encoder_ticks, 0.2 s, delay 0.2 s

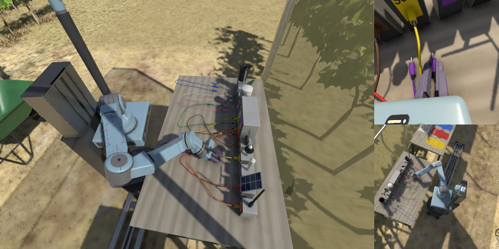R joints 74 84 73 118 51 -68 105, 599 -243 20, 73 -25 -63, -32 -95 1, 10. Torso joints 521. Camera 492 -643 812, -4 63 -77, 100 0 -6
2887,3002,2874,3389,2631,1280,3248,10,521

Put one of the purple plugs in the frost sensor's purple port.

2910,2930,2914,3365,2709,1360,3156,0,519
